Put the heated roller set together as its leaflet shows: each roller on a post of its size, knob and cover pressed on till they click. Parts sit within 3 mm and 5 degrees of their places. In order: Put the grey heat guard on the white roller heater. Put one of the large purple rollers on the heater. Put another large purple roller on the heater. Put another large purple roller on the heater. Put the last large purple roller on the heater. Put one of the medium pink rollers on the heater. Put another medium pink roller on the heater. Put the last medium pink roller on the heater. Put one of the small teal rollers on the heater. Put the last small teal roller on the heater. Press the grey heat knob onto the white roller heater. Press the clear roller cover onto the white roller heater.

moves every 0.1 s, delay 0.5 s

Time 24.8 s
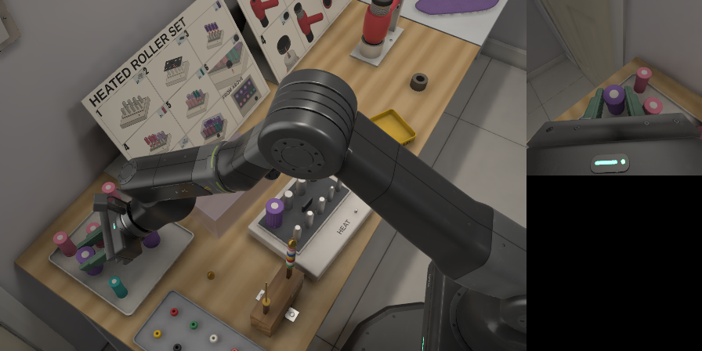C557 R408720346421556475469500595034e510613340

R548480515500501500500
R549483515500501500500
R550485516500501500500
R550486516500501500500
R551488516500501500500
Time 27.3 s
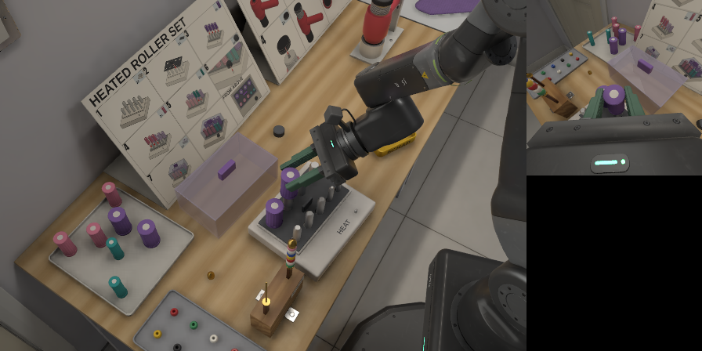C557 R506699377419557483479500598034e569577359

R500523499
R500519499
R500512499
R500505499
hold
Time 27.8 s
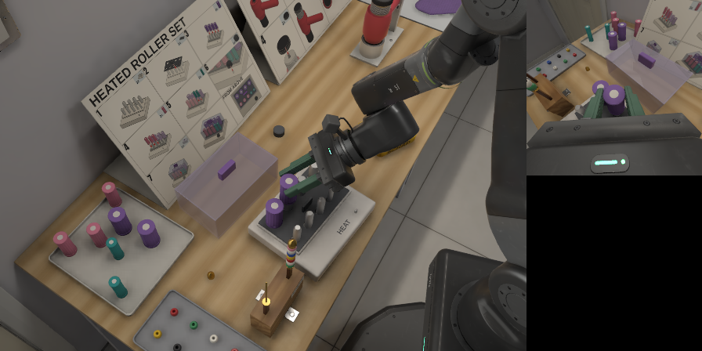C557 R506708378419557483479500598034e564583366

hold
R500501498500500500514
R500501498500500500506
hold
hold
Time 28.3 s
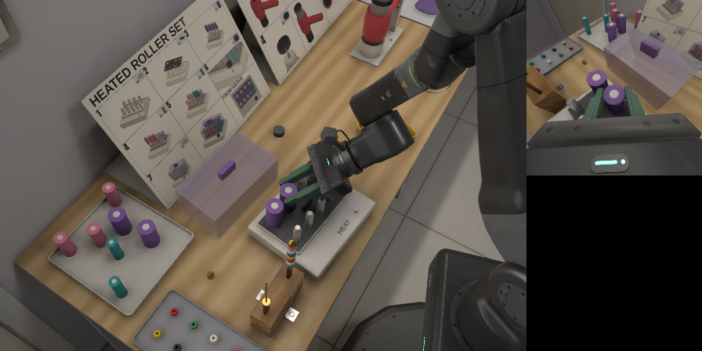C557 R506714378419556482479500598034e562588372

R500500499
hold
R501494499
R500487499
R492481494500501500500
R479477487500503500500
R467480482501504500500
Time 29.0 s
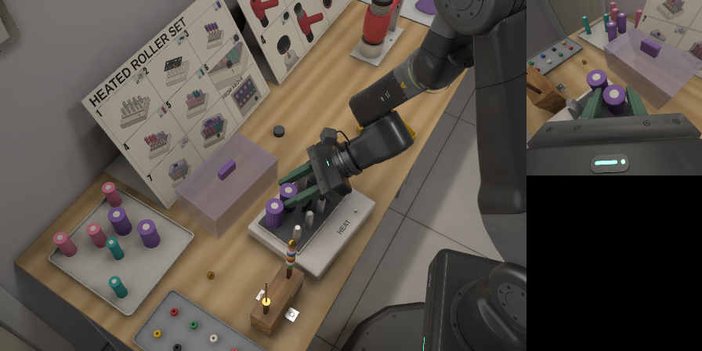C557 R506714378419557482479500598040e562588372

R459487481500505500500
R455493484500505500503
R453497486500505500500
R453499488500505500505
R453501490500505500500
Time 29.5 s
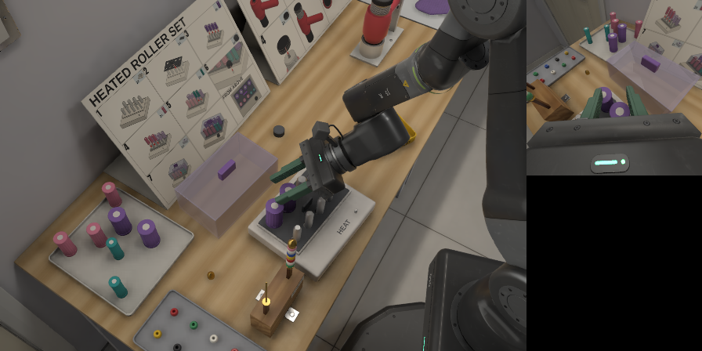C557 R497705373419557486482500598040e561581360

R452502492500505500500
R452503495500505501500
R452505497500505501503
R452506500501505500500
R452508503501505500500
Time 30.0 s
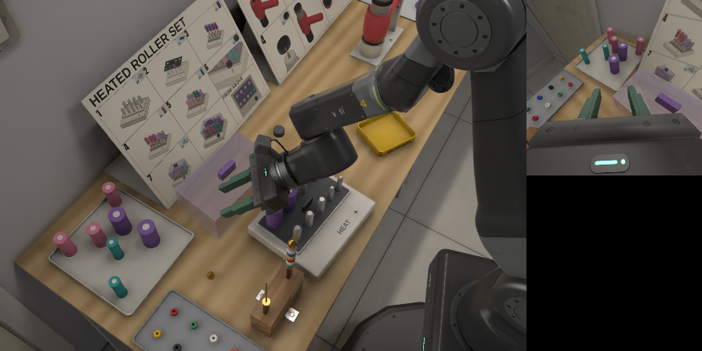C557 R471703366418557493492500600045e549582350

R453509505500505500500
R454511508500505500500
R456514510500505501500
R465515510500505501500
R479514508501503500500
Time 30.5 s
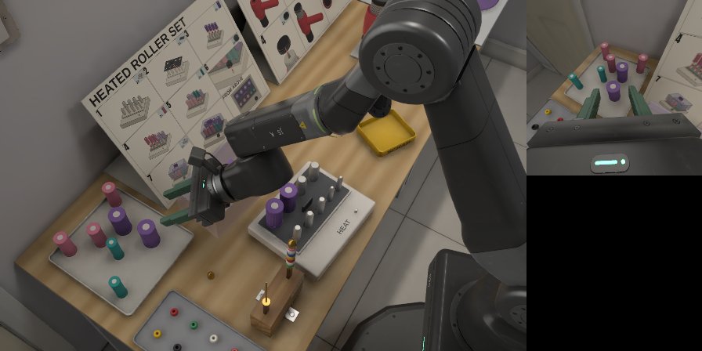C557 R446706365418557500501500600048e537588347

R491509505501502500500
hold
hold
R501500500
hold
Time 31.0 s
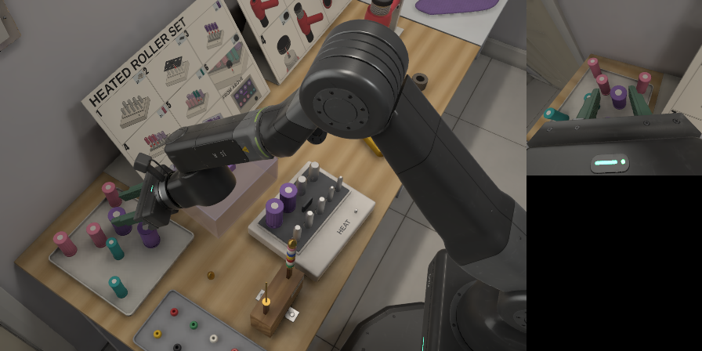C557 R422714369418557508509500600048e521603346

hold
R499503500
R497508501
R494513501
R494515501
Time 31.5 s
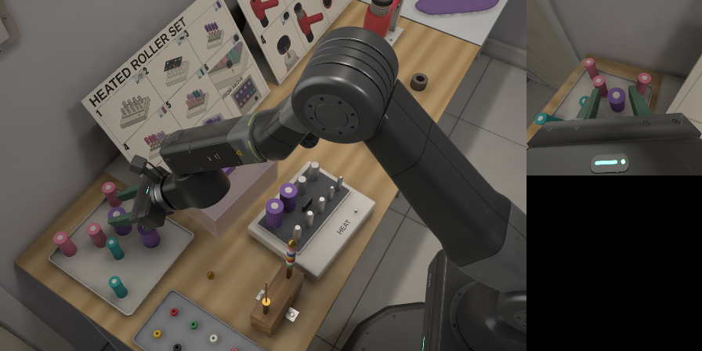C557 R421716370418557509511500599048e520604346

R496514500
R498509500
R500505500
hold
hold
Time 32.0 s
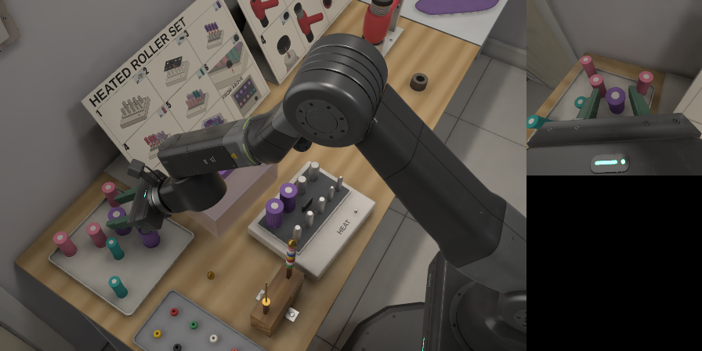C557 R419720370418557509511500599048e517607347

R501499500500500500460
R501499499500500500460
R501499499500500500460
hold
R501499500500500500460
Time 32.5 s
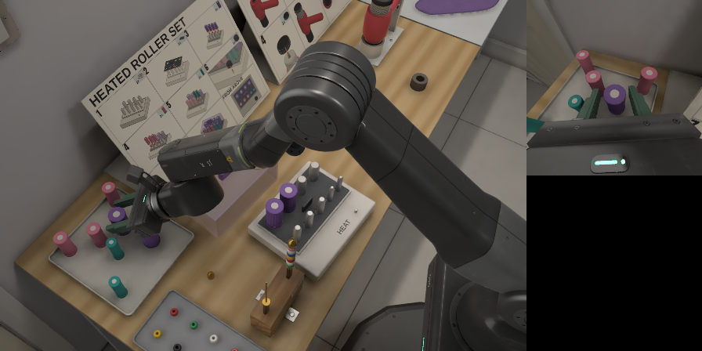C557 R418724371418557509511500599048e515611349

R501499500500500500490
R501498499500500500490
R500491499500500500490
R501482499
R504468500
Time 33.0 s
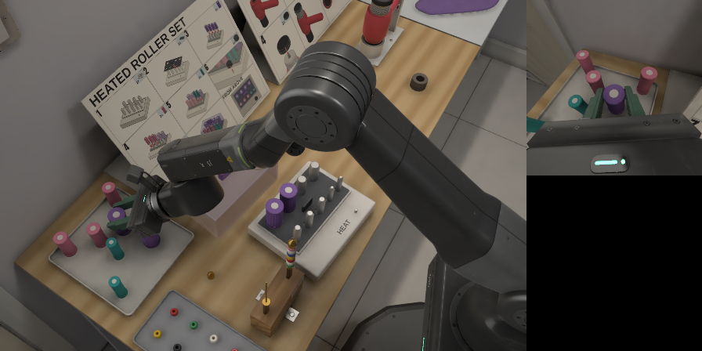C557 R418724371418557509511500599034e515611348

R509459501500499500500
R523463503500497500500
R537472505500496500500
R544477507500496500500
R546479508500495500500
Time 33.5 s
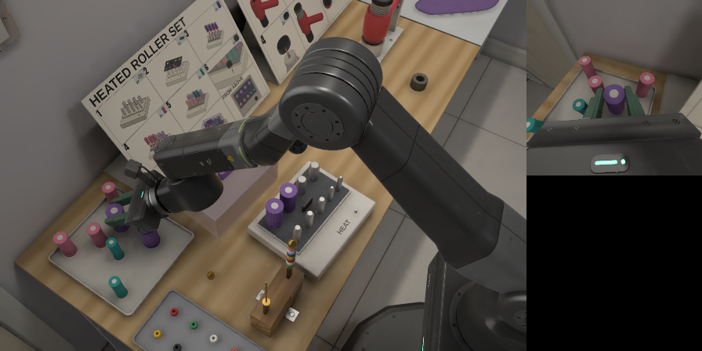C557 R418719371418557508510500599034e516608347

R547481508500495500500
R548483507500495500500
R548485507500495500500
R548486508500495500500
R548486508500495500500
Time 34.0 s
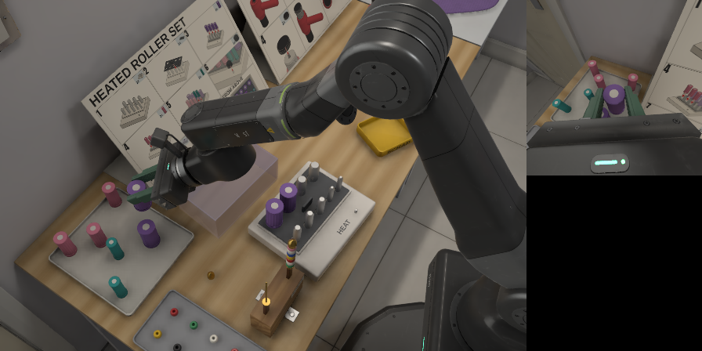C557 R435701373418557504504500600034e531592345

R549487508500495500500
R549489508500495500500
R549491508500495500500
R549493507500495500500
R550496507500494500500
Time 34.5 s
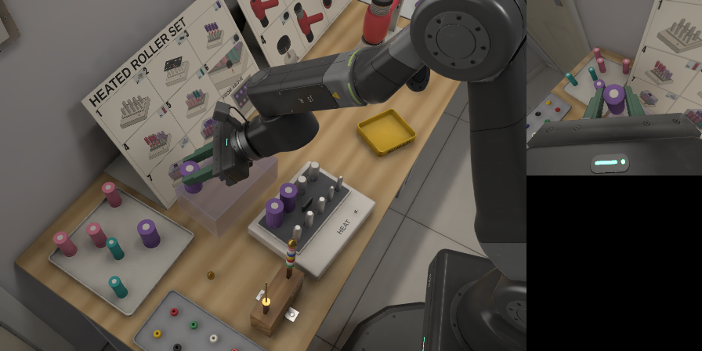C557 R464692378418557495494500600034e553579348

R550500508500494500500
R549506508500495500500
R544516507500495500500
R536524506500495500500
R521525503500497500500
